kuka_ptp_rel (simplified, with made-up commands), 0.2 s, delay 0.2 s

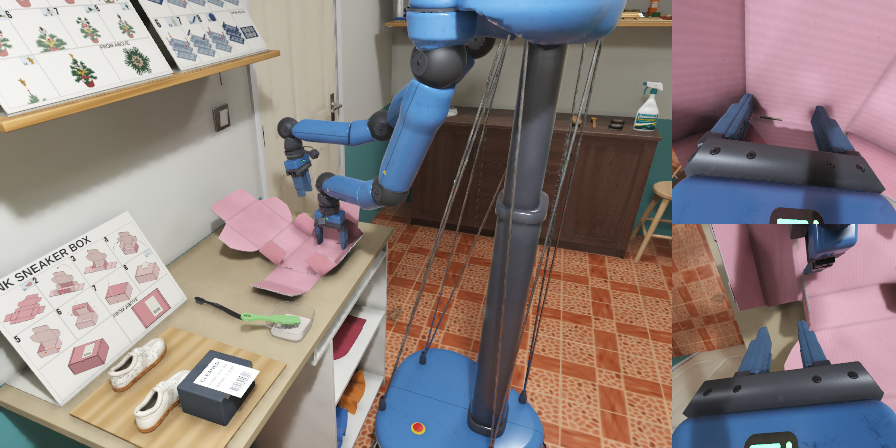R joints -11 39 54 2 -105 13, 597 -106 161, -21 0 -98, 2 100 0, 38. L joints -32 17 64 3 -79 -60, 463 -34 16, 0 -7 -100, 100 -2 0, 81. Torso joints 795. Base. Camera -152 1226 807, 38 -80 -46, -91 -41 -3

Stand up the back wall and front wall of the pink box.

R: PTP_REL {A1 -0.32, A2 0.27, A3 -0.85, A4 0.05, A5 0.60, A6 0.30}
L: PTP_REL {A1 0.35, A2 -0.33, A3 1.21, A4 0.00, A5 -0.88, A6 -0.29}
L: GRIP(81.1)
